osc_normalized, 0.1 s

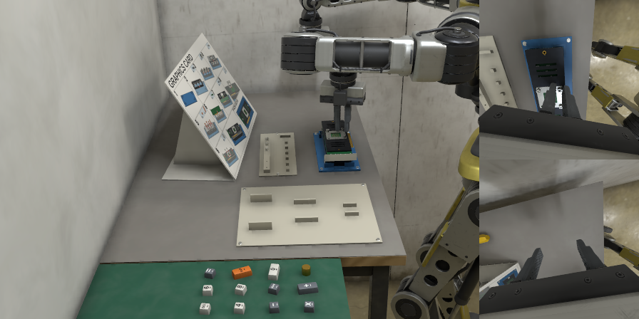R 560 -214 121, 0 0 -100, -88 -48 0, 67. L 348 51 65, 0 0 -100, -98 -19 0, 13. Base. Camera -186 1391 722, 48 -75 -46, -86 -51 -7

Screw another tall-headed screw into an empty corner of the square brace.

[0.000, 0.000, 0.000, 0.000, 0.000, 0.000, -0.21, 0.000, 0.000, 0.000, 0.001, 0.001, 0.317, 0.77, 0.000, 0.000, 0.000]
